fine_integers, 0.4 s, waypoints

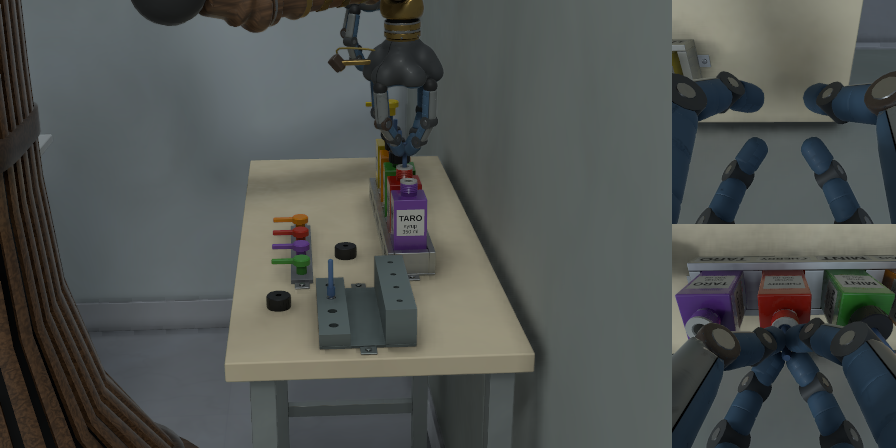R 636 -44 191, 2 2 -100, 71 70 3, 9, tips 0 -11 179, 14 1 179, 0 17 179, -14 1 179. L 619 412 247, -1 0 -100, -70 71 0, 50, tips 0 35 178, 35 0 178, 0 -35 178, -35 1 178. Base. Camera 458 -1734 656, 3 94 -34, 100 -4 -1
63563,-4424,19072,12025,28915,438,869,0,-1142,17894,1377,62,17888,-10,1687,17929,-1401,83,17853,61880,41237,24694,11936,-28983,-18,4970,0,3480,17844,3475,-21,17826,-31,-3450,17833,-3476,53,17824,0,0,0

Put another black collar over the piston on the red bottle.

61556,-4984,21859,12029,28909,440,5089,0,-3436,17877,3491,-38,17844,-10,3680,17887,-3551,-3,17911,61870,41239,24697,11936,-28985,-18,5006,0,3527,17864,3572,-9,17823,-21,-3461,17829,-3503,43,17812,1,-4,1
